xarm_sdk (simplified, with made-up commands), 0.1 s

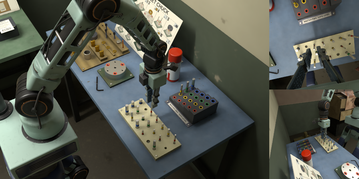R 445 -17 96, 1 1 -100, 0 -100 -1, 22. Base. Camera -52 -704 1080, 35 58 -74, 85 -52 -1
arm.set_servo_cartesian([444.6, -16.5, 96.2, -179.5, -0.8, -0.1])
arm.set_gripper_position(133)
base.move(0.0, 0.0, 0.0)

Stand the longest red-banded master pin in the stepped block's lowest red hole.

arm.set_servo_cartesian([444.4, -16.4, 75.8, -179.6, -0.5, -0.1])
base.move(-0.1, 0.0, 0.0)
